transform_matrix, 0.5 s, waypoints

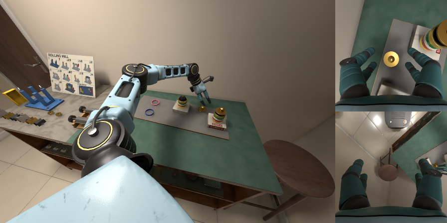R 396 -114 471, 0 0 -100, 0 100 0, 112, tips 19 -66 131, 19 66 131, -19 66 131, -19 -66 131. L 634 386 102, 43 -34 -84, -61 -79 1, 67, tips 18 42 131, 19 -42 131, -19 -42 131, -19 42 131. Base. Head 54 44. Camera 103 68 535, 43 58 -69, 80 -59 0
right matrix: -1.000 0.000 -0.002 0.396 0.000 1.000 -0.002 -0.114 0.002 -0.002 -1.000 0.471; gripper: 0.112; thumb: 0.019 -0.066 0.131; index: 0.019 0.066 0.131; middle: -0.019 0.066 0.131; ring: -0.019 -0.066 0.131
left matrix: 0.662 -0.614 0.429 0.634 -0.512 -0.789 -0.339 0.386 0.547 0.005 -0.837 0.102; gripper: 0.067; thumb: 0.018 0.042 0.131; index: 0.019 -0.042 0.131; middle: -0.019 -0.042 0.131; ring: -0.019 0.042 0.131
base: 0.000 0.000 0.000
head: 0.935 0.762

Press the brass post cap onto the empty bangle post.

right matrix: -1.000 0.000 -0.001 0.395 0.000 1.000 -0.001 -0.114 0.001 -0.001 -1.000 0.471
left matrix: 0.673 -0.560 0.484 0.645 -0.456 -0.829 -0.324 0.377 0.582 -0.003 -0.813 0.087
